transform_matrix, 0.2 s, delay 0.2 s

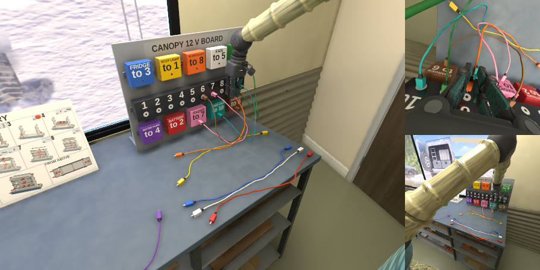R 847 -549 1059, 16 -2 -99, 12 99 0, 14. Camera 231 162 1439, 64 -54 -55, -66 -75 -3
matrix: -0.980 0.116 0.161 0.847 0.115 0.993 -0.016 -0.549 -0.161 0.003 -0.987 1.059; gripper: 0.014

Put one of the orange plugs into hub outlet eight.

matrix: -0.977 0.123 0.177 0.870 0.121 0.992 -0.023 -0.547 -0.178 -0.001 -0.984 1.058; gripper: 0.000
